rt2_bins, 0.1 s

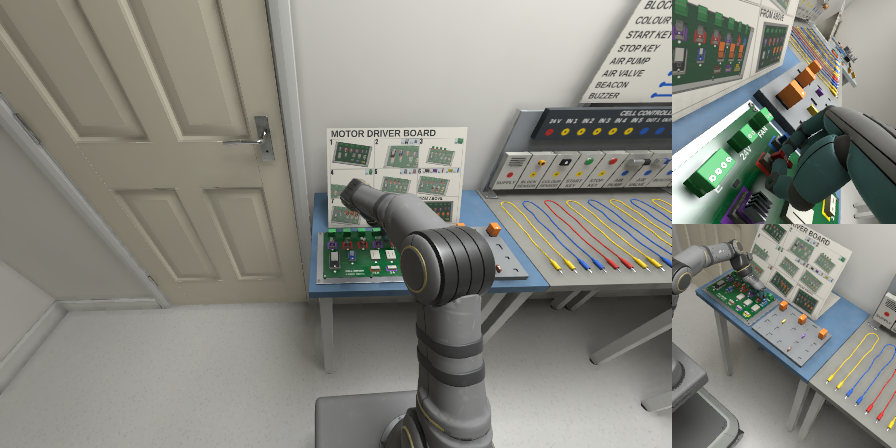R 516 -45 29, 1 -8 -100, 2 -100 8, 0, tips 15 32 90, 16 45 92, 5 38 53. Base. Camera 22 154 550, 74 -5 -67, -6 -100 0

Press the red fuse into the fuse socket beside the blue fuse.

0 128 128 127 128 128 128 255 128 128 128 128 128 128 128 128 128 128 128 128
